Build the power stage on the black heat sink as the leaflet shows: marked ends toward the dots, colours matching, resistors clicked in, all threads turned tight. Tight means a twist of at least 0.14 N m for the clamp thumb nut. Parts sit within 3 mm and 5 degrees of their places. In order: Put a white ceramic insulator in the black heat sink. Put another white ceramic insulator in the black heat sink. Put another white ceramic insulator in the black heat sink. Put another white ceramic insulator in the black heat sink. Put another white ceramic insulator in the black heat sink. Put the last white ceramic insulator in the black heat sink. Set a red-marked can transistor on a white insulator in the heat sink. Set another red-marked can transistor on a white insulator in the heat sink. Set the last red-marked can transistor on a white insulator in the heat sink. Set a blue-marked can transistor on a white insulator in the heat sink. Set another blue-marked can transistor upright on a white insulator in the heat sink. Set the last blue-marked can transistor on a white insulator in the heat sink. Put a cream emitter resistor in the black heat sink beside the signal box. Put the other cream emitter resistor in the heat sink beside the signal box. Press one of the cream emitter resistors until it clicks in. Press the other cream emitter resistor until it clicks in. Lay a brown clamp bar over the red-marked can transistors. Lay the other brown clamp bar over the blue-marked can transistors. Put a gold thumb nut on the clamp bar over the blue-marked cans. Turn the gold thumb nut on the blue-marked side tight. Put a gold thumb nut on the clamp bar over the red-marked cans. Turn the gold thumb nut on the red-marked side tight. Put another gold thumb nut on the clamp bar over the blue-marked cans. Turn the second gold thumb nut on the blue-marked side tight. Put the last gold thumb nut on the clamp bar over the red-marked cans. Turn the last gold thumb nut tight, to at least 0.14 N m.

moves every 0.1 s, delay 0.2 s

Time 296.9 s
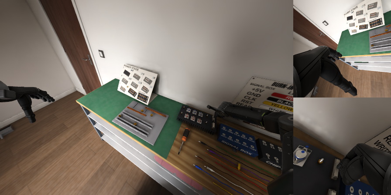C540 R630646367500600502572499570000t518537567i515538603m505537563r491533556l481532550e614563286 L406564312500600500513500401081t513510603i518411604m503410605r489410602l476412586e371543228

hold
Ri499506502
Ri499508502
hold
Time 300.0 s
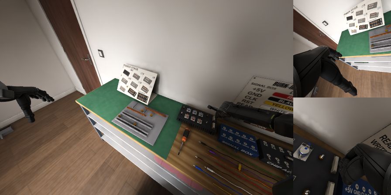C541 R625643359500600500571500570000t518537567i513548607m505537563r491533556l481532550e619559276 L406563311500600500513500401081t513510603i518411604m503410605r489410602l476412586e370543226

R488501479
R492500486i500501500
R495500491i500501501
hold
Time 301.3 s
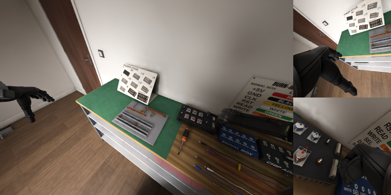C541 R619643349500600500571500570000t518537567i515539604m505537563r491533556l481532550e622559270 L406563311500600500513500401081t513510603i518411604m503410605r489410602l476412586e370543227

R501507500
R500506499i500501501
R499505499
R499506499
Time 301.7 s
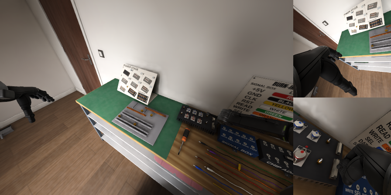C541 R619645349500600500572500570000t518537568i515538604m505537563r491533556l481532550e621560272 L406563311500600500513500401081t513510603i518411604m503410605r489410602l476412586e370543227

R499508499i499502501
R500510498
R500512498i499503501
R500513498
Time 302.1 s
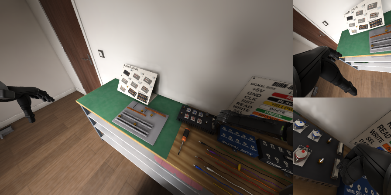C540 R620646350500600501571499570000t518537567i515538604m505537563r491533556l481532550e621560273 L406563311500600500513500401081t513510603i518411604m503410605r489410602l476412586e371543227

R500515498i499503501
hold
hold
Ri499504501
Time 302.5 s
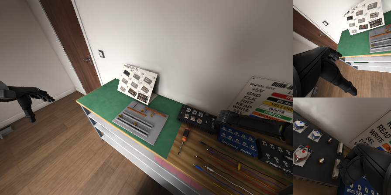C540 R620646351500600502572499570000t518537568i515537604m505537563r491533556l481532550e621560274 L406564312500600500513500401081t513510603i518411604m503410605r489410602l476412586e371543228

hold
Ri499507502
Ri498508503
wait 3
R501516498i499505502
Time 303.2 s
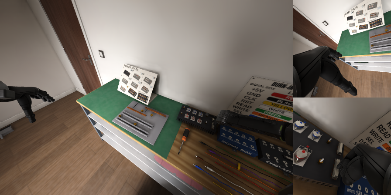C540 R620646351500600502572499570000t518537567i515538604m505537563r491533556l481532550e622560274 L406563312500600500513500401081t513510603i518411604m503410605r489410602l476412586e371543228

hold
R502516497
Ri498509503
R502516497i498508502
Ri498509503
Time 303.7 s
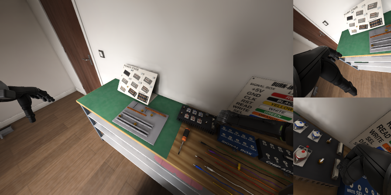C540 R620646351500600502572499570000t518537567i515537604m505537563r491533556l481532550e622560274 L406564312500600500513500401081t513510603i518411604m503410605r489410602l476412586e371543228

Ri498508502
Ri498508503
Ri498509503
Ri498510503
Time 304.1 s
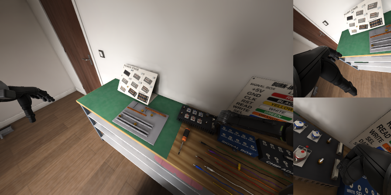C540 R621646351500600502572499570000t518537567i515538603m505537563r491533556l481532550e622560274 L406563312500600500513500401081t513510603i518411604m503410605r489410602l476412586e371543228

Ri498509503
Ri498511503
Ri498510503
Ri498511503
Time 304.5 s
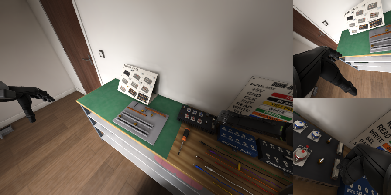C540 R621646351500600502572499570000t518537567i515538604m505537563r491533556l481532550e622560274 L406563312500600500513500401081t513510603i518411604m503410605r489410602l476412586e372543228

hold
Ri498512503
R501514498
R500510499i498513503
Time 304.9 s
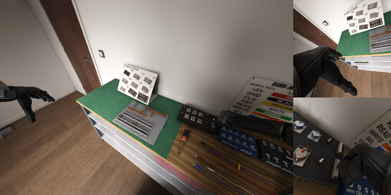C540 R621646351500600502572499570000t518537567i515538604m505537563r491533556l481532550e622560274 L406563312500600500513500401081t513510603i518411604m503410605r489410602l476412586e372543228

R500505499
R500501500
R503496503i498513503
R506490508
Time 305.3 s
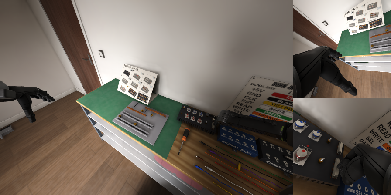C540 R619646350500600501571500570000t518537567i515540604m505537563r491533556l481532550e621560273 L406563311500600500513500401081t513510603i518411604m503410605r489410602l476412586e371543228

R511488518i498510502e495495512
R517491529i500497499
R520494534i501492498
R517498530i501492498
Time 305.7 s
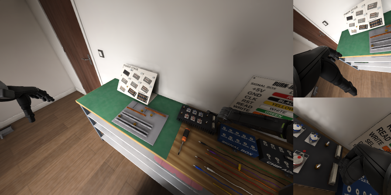C541 R622643355500600500571500570000t518537567i513548607m505537563r491533556l481532550e619559275 L406563311500600500513500401081t513510603i518411604m503410605r489410602l476412586e370543227

R513499522
R508499514
R505499508
hold
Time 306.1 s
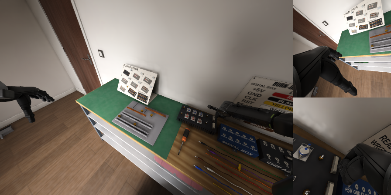C541 R627643363499600500571501570000t518537567i514540605m505537563r491533556l481532550e616560281 L406563311500600500513499401081t513510603i518411604m503410605r489410602l476412586e370543226

hold
hold
hold
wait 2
R500500499
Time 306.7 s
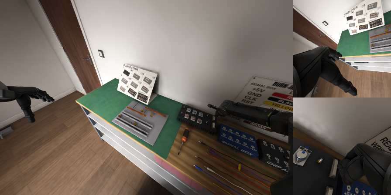C541 R628643365500600500571500570000t518537567i514540605m505537563r491533556l481532550e615560282 L406563311500600500513500401081t513510603i518411604m503410605r489410602l476412586e370543227

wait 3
R500502500
R501505501
R501506501
R501506500
R500505499
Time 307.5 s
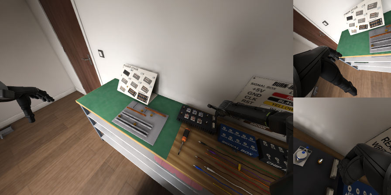C541 R628644365500600500571500570000t518537567i514540605m505537563r491533556l481532550e614561283 L406563311500600500513500401081t513510603i518411604m503410605r489410602l476412586e370543227

R500506499
R500507499
R500508499
R500510499
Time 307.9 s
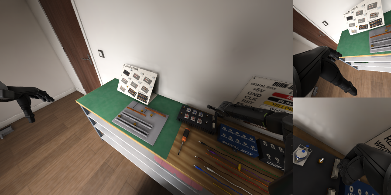C540 R629646366500600500572500570000t518537567i515540604m505537563r491533556l481532550e614562284 L406563311500600500513500401081t513510603i518411604m503410605r489410602l476412586e370543227

R500513499
R500514499
R500515499i500502501
hold
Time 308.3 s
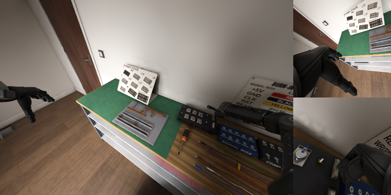C540 R629646367500600501572499570000t518537567i515539604m505537563r491533556l481532550e614563286 L406564312500600500513500401081t513510603i518411604m503410605r489410602l476412586e371543228

R499515498
hold
Ri499503501
Ri499503501
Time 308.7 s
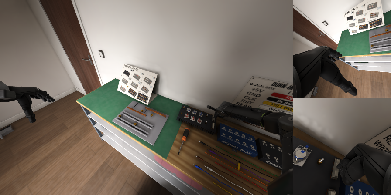C540 R630646367500600502572499570000t518537567i515539604m505537563r491533556l481532550e614563286 L406564312500600500513500401081t513510603i518411604m503410605r489410602l476412586e371543228

Ri499504501
hold
R500515499i499504501
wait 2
R499511499i499507502
R499507499
R500503499i499505502
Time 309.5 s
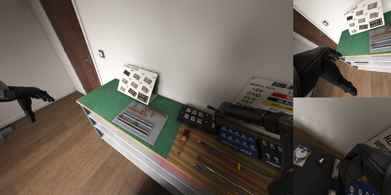C540 R630646367500600502572499570000t518537568i515539604m505537563r491533556l481532550e614563286 L406564312500600500513500401081t513510603i518411604m503410605r489410602l476412586e371543228

R500498499i499505502
R500494499i499505501
R500489499
R500487498i500501500
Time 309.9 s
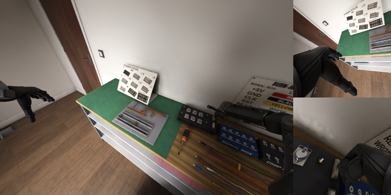C541 R629645365500600500572500570000t518537567i514541605m505537563r491533556l481532550e614562284 L406563311500600499513499401081t513510603i518411604m503410605r489410602l476412586e370543227

R500489497i500499500
R500493498
hold
hold
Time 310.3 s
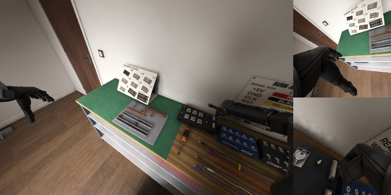C540 R629642365500600500572500570000t518537567i514540605m505537563r491533556l481532550e615561283 L406563311500600500513500401081t513510603i518411604m503410605r489410602l476412586e370543227

hold
hold
hold
hold
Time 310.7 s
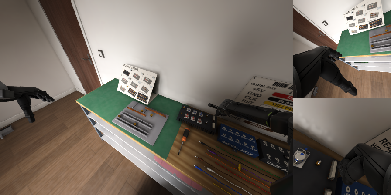C541 R629642365500600500571500570000t518537567i514540605m505537563r491533556l481532550e615561282 L406563311500600500513500401081t513510603i518411604m503410605r489410602l476412586e370543227

Rt500501507i499507502m500500503
Rt498493525i500523504m499504519
Rt496473535i502536502m499523536
Rt496457528i504539498m500544537l501501500
Rt497461513i505528496m501547523
Rt499474501i504517496m501531507
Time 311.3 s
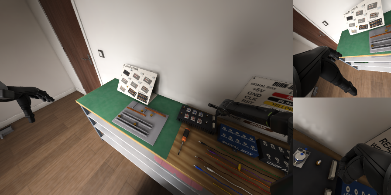C541 R629642365500600500571500570020t515524597i515566608m504547591r491533556l481532550e615561282 L406563311500600500513500401081t513510603i518411604m503410605r489410602l476412586e370543227

Rm501515500
Ri502505498
Rm500503500
hold
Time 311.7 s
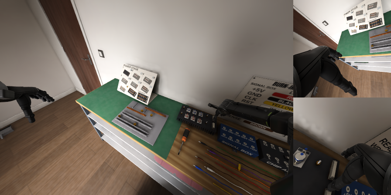C541 R629642365500600500571500570081t513490603i519585606m505588605r491533556l482533550e615561282 L406563311500600500513500401081t513510603i518411604m503410605r489410602l476412586e370543227

hold
Ri500504499
hold
hold
B504504499
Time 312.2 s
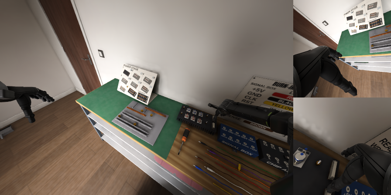C541 R629642365500600500571500570081t513490603i520588605m505590605r491533556l482533550e615561282 L406563311500600500513500401081t513510603i518411604m503410605r489410602l476412586e370543227

B512513498
B523525497
B531534495
B536539494
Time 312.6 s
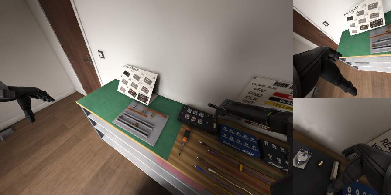C540 R627642366499600500571500570081t513490603i520589604m505590605r491533556l482533550e612561285 L405562312499600500513500401081t513510603i518411604m503410605r489410602l476412586e368543229

B537540494
B535537495
B528530496
R504499496 B518519497
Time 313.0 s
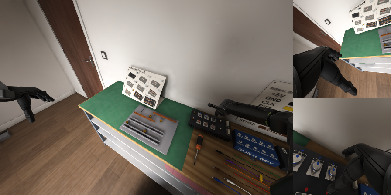C541 R629642365500600500571500570081t513490603i520589604m505590605r491533556l482533550e617561282 L406564311501600499513499401081t513510603i518411604m503410605r489410602l476412586e372543226

B507508499
hold
hold
hold
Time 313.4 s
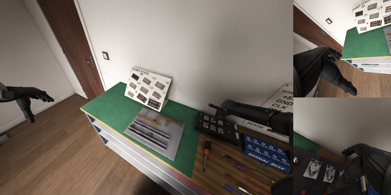C541 R629642364500600500571500570081t513490603i520589604m505589605r491533556l482533550e616560281 L406563310500600500513500401081t513510603i518411604m503410605r489410602l476412586e371543226

hold
hold
hold
hold
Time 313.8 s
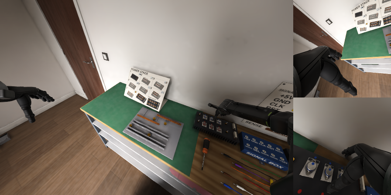C541 R629642365500600500571500570081t513490603i520589604m505590605r491533556l482533550e615561282 L406563311500600499513499401081t513510603i518411604m503410605r489410602l476412586e370543227

hold
hold
hold
hold
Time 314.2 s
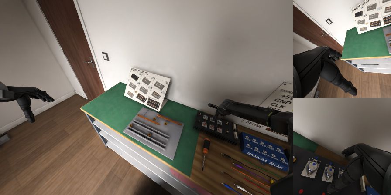C540 R629642365500600500572500570081t513490603i520589604m505589605r491533556l482533550e615561283 L406563311500600500513500401081t513510603i518411604m503410605r489410602l476412586e370543227

hold
R492494499500499500500t500508501i500498501m500497500
R483490499501498500500t500514501i500492501m500491500
R467490500501497500500t499516501i500488501m500488500
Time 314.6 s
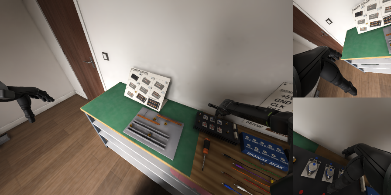C541 R628642365500600500571500570081t513491603i520589604m505589605r491533556l482533550e615560282 L406563311500600499513499401081t513510603i518411604m503410605r489410602l476412586e370543226

R454492501501495500500t499514500i500489500m500488500
R444495503501494500500t500514500m500488500
R438497503501493500500t500514500i500494499m500488500
R436499502501493500500t500507500i500489500m500488500e488499517
